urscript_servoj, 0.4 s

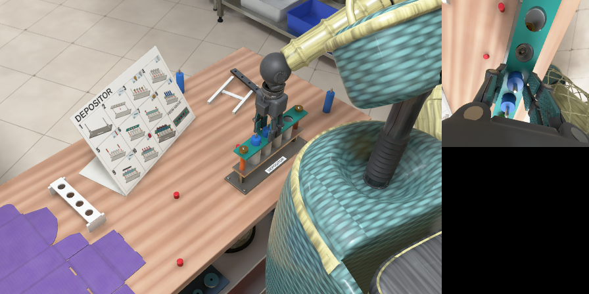R joints 127 37 45 130 -78 -57 -31, 551 -122 165, 1 0 -100, -95 -32 -1, 43. Torso joints 661. Base. Camera -257 457 1106, 62 -32 -72, -45 -90 2
servoj([2.2223, 0.6440, 0.7911, 2.2696, -1.3647, -0.9962, -0.5353])
rq_move(157)
set_torso([0.661])
set_base([0.000, 0.000, 0.0000])

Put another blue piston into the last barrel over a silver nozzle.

servoj([2.2791, 0.6552, 0.8413, 2.2278, -1.2540, -1.0648, -0.6108])
rq_move(148)
set_base([0.000, 0.000, -0.0002])
